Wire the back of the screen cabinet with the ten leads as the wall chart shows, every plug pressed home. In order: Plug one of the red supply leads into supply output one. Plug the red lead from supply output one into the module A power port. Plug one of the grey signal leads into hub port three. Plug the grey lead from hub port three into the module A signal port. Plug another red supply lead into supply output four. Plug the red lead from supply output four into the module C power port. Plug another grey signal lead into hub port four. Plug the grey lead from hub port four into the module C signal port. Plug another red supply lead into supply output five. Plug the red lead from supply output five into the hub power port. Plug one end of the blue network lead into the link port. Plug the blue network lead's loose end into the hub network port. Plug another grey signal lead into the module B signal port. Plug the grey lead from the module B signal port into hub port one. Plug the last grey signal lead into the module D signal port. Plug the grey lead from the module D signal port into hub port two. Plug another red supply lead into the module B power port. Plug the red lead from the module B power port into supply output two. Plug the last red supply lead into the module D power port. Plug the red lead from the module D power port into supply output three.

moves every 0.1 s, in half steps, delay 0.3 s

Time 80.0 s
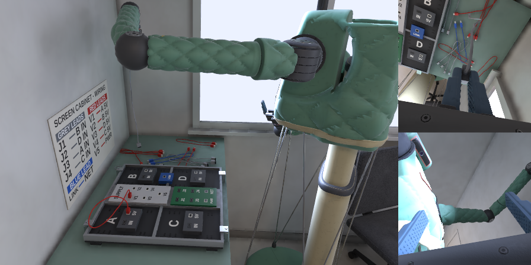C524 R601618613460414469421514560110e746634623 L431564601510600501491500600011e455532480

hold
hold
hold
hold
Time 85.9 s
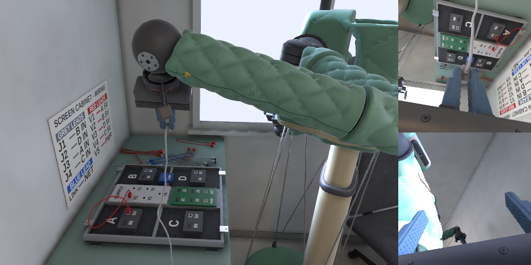C524 R602617613460414468421514560110e745635623 L486565405501588548400498506011e605549365

hold
hold
L498498505
L494498506
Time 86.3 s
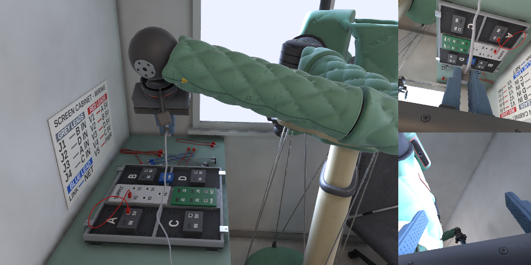C524 R602617613460414468421514560110e745635623 L485567405502588548400500506011e605549365

L492498507
hold
hold
hold
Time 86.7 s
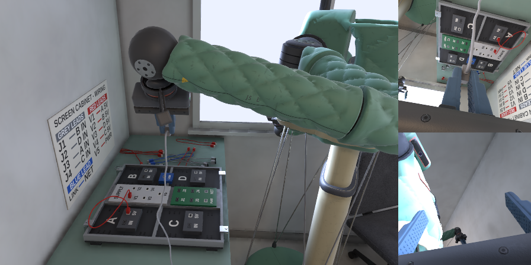C524 R602617613460414468421514560110e745635623 L485567405502588548400499506011e604549365

hold
L501520504e504508501
L501546504e507516502
L502570506e511514502
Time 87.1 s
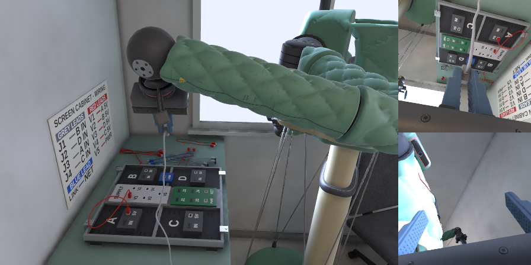C524 R602617613460414468421514560110e745635623 L485567405502588548400500506011e604549365

L501578510e511510502
L503588527e511514502
L504586543498502501500e507516502
L507580551497512503500e496512501
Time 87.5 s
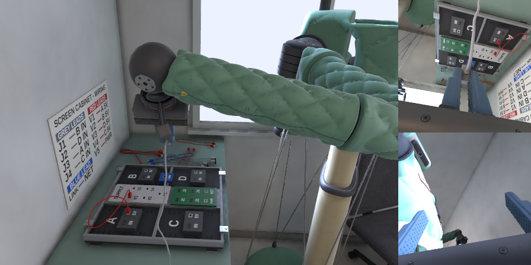C524 R602617613460414468421514560110e745635623 L485575406503588548400500506011e605551365

L508568548496528508500e487514500
L507554544494550513500e476512498
L507542540491566516500e467510497
L507538538491574518500e463504496
